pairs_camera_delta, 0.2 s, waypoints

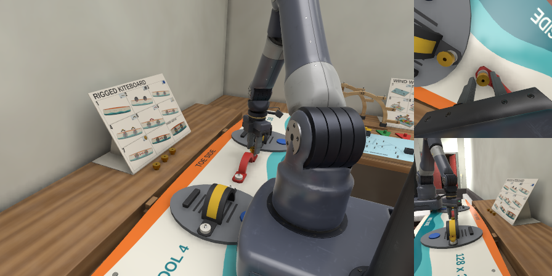R 178 39 958, -3 91 42, 45 38 -81, 36. Base. Camera 477, 3 -91 -42

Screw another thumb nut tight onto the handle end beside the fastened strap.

position x=+0 y=+0 z=-1 rotation rx=+0.8 ry=-27.3 rz=-12.5 | base forward=+0 left=+0 turn_left=+0.0
